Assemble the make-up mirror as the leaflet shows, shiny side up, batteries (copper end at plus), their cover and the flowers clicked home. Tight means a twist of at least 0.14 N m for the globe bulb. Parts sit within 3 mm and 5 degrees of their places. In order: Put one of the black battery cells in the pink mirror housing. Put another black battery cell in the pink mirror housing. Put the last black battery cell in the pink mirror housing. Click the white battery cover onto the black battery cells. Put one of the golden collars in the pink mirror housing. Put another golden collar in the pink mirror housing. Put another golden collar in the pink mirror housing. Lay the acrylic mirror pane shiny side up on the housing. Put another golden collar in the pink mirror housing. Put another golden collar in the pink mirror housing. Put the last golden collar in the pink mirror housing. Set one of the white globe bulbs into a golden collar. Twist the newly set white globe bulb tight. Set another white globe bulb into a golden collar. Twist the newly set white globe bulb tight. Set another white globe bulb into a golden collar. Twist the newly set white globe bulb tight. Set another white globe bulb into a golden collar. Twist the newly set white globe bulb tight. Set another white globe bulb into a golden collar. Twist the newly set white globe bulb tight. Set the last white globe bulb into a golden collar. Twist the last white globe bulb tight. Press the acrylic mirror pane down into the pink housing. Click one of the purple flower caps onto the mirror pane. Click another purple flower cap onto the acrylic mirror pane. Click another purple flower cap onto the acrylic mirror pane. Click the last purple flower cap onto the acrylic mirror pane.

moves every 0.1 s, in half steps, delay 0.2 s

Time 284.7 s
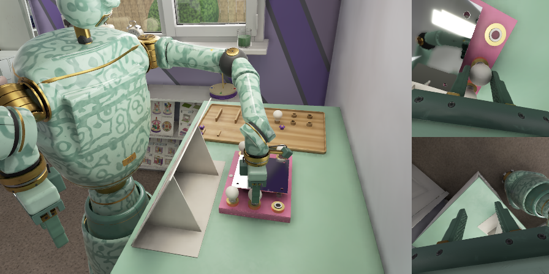C532 R424606344499600500428500569053e353562343 L526658416500600501491501400038e517579484

L500498498498610498500
L498498498498610498500
L498498498498612498500
L498498498498612498500
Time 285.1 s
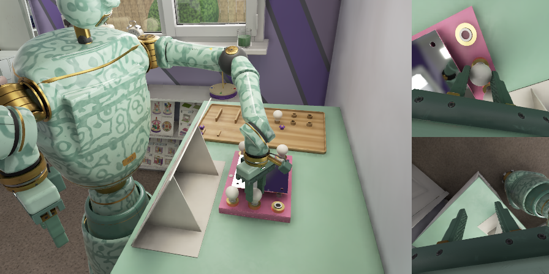C532 R424606345499600500428500569053e353562343 L526658416500600501417501445038e517577483

L498498498498610498500
L498498498498610498500
L498498498498610498500
L498498498498610498500
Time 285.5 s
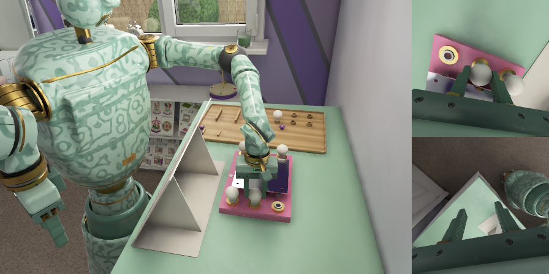C532 R424606344499600500428500569053e353562343 L526658416500600501402499522038e517576483

L498498498496610496500
L498498498496610496500
L498498498496610498500
L498498498498612498500
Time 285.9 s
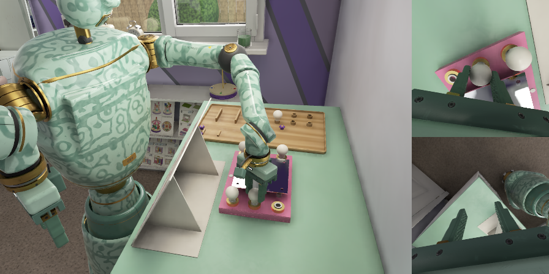C532 R424606344499600500428500569053e353562343 L526658416500600501448499585038e517575482

L498498498498612498500
L498498498496610498500
L498498498496606498500
L498498498498590498500
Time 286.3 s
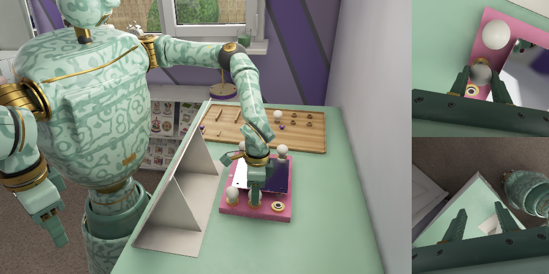C532 R424606344499600500428500569053e353562343 L526658416500600501516499599038e516574482

L498498498498564500500
L498498498498534500500
hold
hold
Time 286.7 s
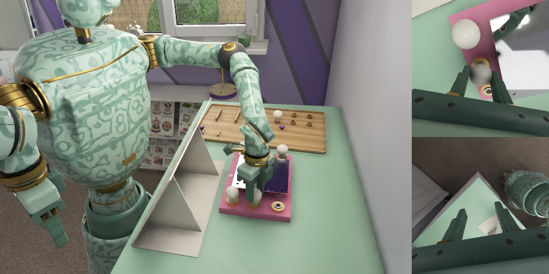C532 R424606344499600500428500569053e353562343 L526659416500600501574499568038e516573482

L498496498498500500510
L498496498500496500509
L498496500500478502500
L498498502500454502500
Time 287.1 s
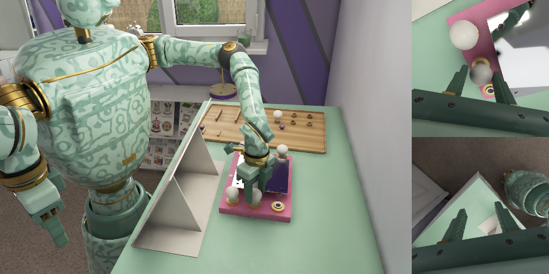C532 R424606344499600500428500569053e353562343 L526658416500600500575500566048e516573482

L500500502500424502500
L500500500500402502500
L500498500500392502500
L500498500500390502500
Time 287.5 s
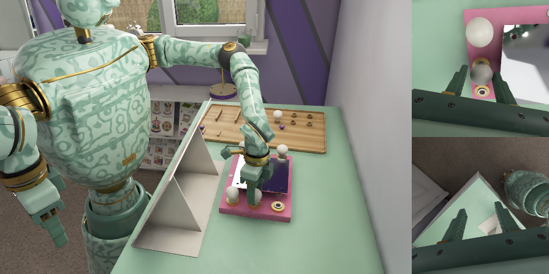C532 R424606344499600500428500569053e352562343 L526658416500600500543500590047e517573482

L500500502502390502500
L498500502502388502500
L498500500500388502500e500498500
L500498500500390502500
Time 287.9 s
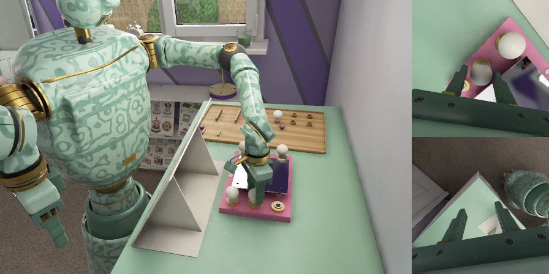C532 R424606344499600500428500569053e353562343 L526658416500600500465499594047e517574482

L500498502500390502500
L500500502502390502500
L500500502502390502500
L498498500500390502500
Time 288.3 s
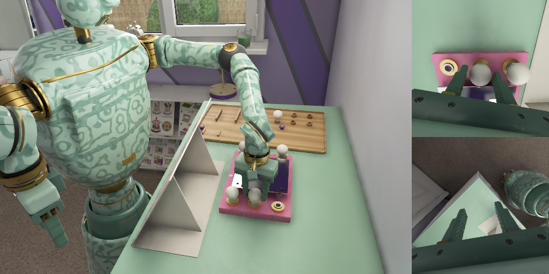C532 R424606344499600500428500569053e353562343 L526658416500600500408500540047e517574482

L498498500500390500500
L500498500502390502500
L500500500502390502500
L498500500500390502500
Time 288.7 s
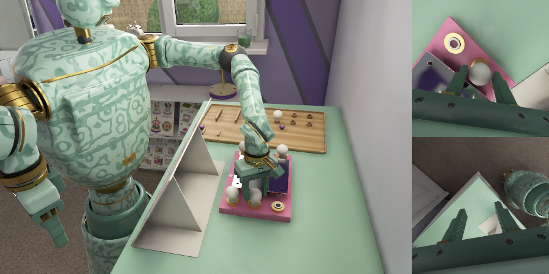C532 R424606344499600500428500569053e353562343 L526658416500600500404500471047e517576483

L500500502500390502500
L500498502500390502500
L500498502502390502500
L500498502502390502500
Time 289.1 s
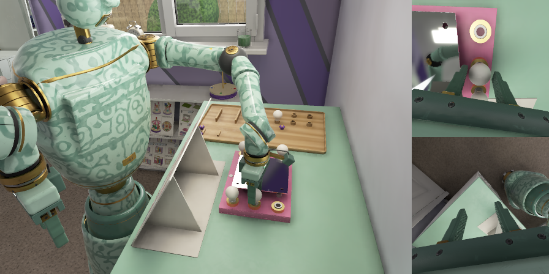C532 R424606344499600500428500569053e353562343 L526658416500600500464500407047e517577484

L500500500502390502500
L500500500502390502500
L498500500500390502500
L500498502500390500500
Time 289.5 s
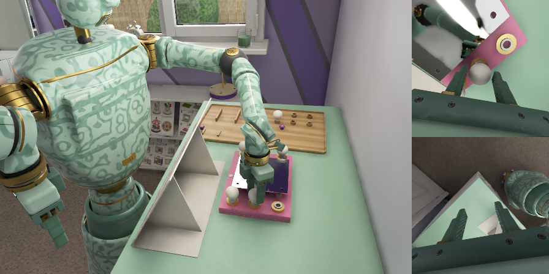C532 R424606344499600500428500569053e353562343 L526658416500600500542500409047e518579484

L498500502502390502500
L498498500502394502500
L500498500500412502500
L500498502500436500486
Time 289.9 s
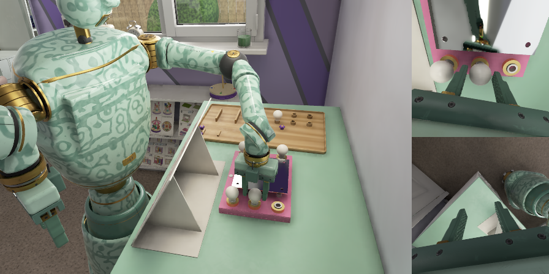C532 R424606344499600500428500569053e353562343 L526658416500600500594500466047e518581485

L500500502500466500500
L498500500500488500500
hold
L500500500500504500500
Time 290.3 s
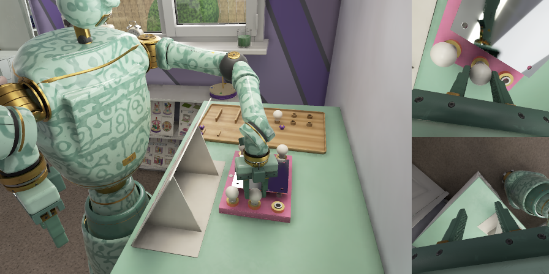C532 R424606344499600500428500569053e353562343 L526658416500600500600500505038e518583485

L500500500500524500500
L500500500500548500500
L500500500498576500500
L500500500498598498500
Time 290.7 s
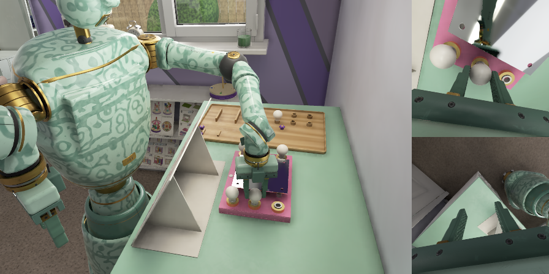C532 R424606344499600500428500569053e353562343 L526658416500600500600500494038e518582485

L500500500498610498500
L500500500500614496500
L498500500498612496500
L498500498498614496500
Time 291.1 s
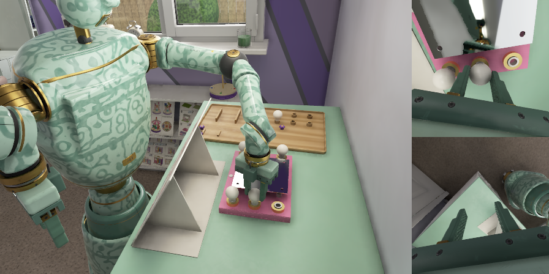C532 R424606344499600500428500569053e353562343 L526658416499600500572501431038e518581485

L498500498496614498500
L498498498496612498500
L498498498496614498500
L498498498496612498500
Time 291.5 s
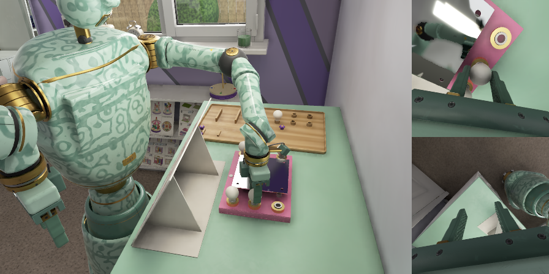C532 R424606344499600500428500569053e353562343 L526658416500600501498501400038e517579484

L498498498496612498500
L498498498496612500500
L498498498498614500500
L498498498498614500500
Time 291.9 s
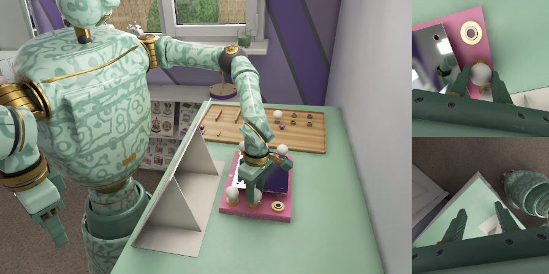C532 R424606344499600500428500569053e353562343 L526658416501600501433501426038e517577483

L498498498498614498500
L498498498498612498500
L498498498498614498500
L498498498498612498500
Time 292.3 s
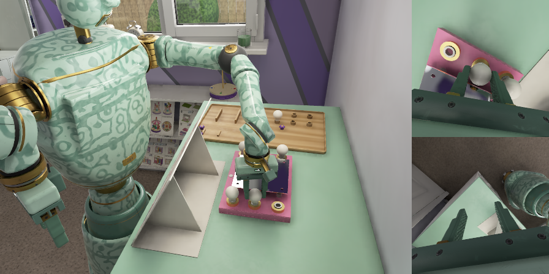C532 R424606345499600500428500569053e353562343 L526658416500600501400500509038e517576483

L498498498498612498500
L498498498496610498500
L498498498496590498500
L498498498496566498500
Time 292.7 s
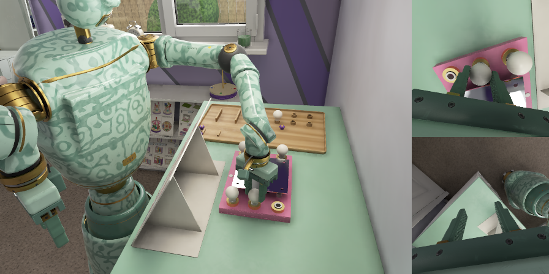C532 R424606344499600500428500569053e353562343 L526659416499600501438498579038e517575482

L498498498498536498500
hold
L498498498498504500500
hold
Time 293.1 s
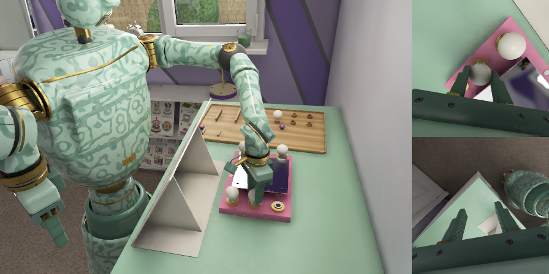C532 R424606345499600500428500569053e353562343 L526659416500600501474499596038e516574482

hold
L498498500498500500512
L498494500
L498476502
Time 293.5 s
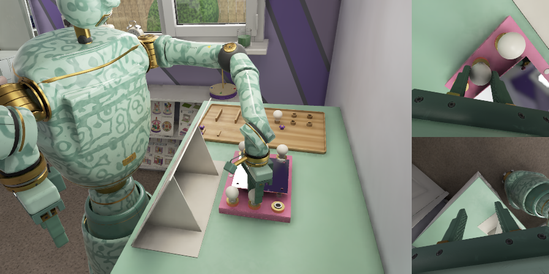C532 R424606344499600500428500569053e353562343 L526659416500600501474499597038e516574482

L500456504
L504448512500498500500
L507452526500496500500
L518464556500488500500
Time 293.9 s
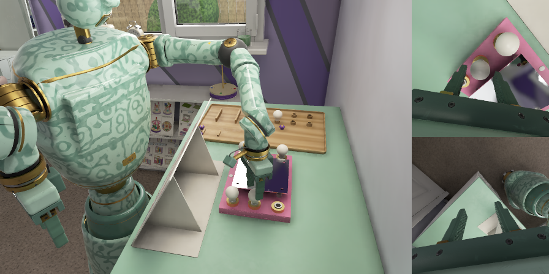C532 R424606344499600500428500569053e352562343 L526654416500600500474500597050e517571483

L528478583500476500508
L535490601500460502500
L535496607500448502500
L535498609500440502500
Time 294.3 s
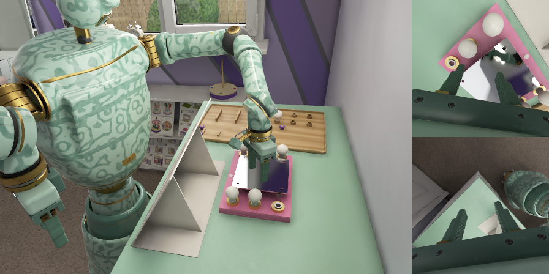C532 R424606344499600500428500569053e352562343 L529646427500600500466500594059e521565494

L535500609502436502500e505492594
L537500611502434502500e498494592
L537500609502436500500
L537500609502436500500
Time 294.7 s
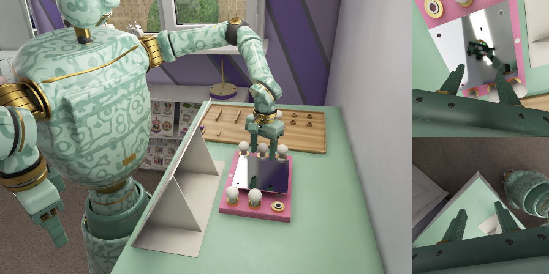C532 R424606344499600500428500569053e352562343 L538646452500600500426500568058e523563516

L535500607500436502500
L535498607500436502500
L535500609502436500500
L535500609502436500500
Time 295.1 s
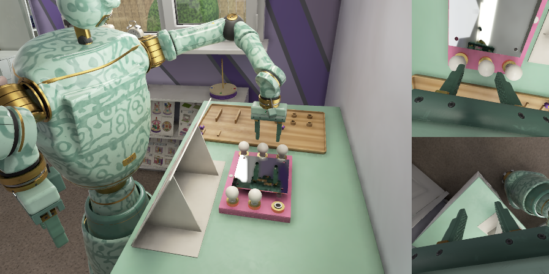C532 R424606344499600500428500569053e353562343 L545646475500600499404500526058e521564536

L537500609500436500500
L537500609500436502500
L535500609502436502500
L535500609502436500500
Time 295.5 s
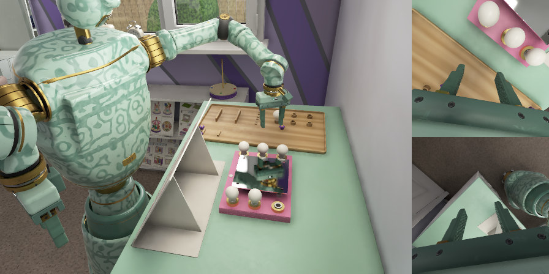C532 R424606344499600500428500569053e353562343 L553646498500600499402500480058e514567553

L535500609502436500500
L537500609500438500500
L537504607500444500500
L535514605500458500500
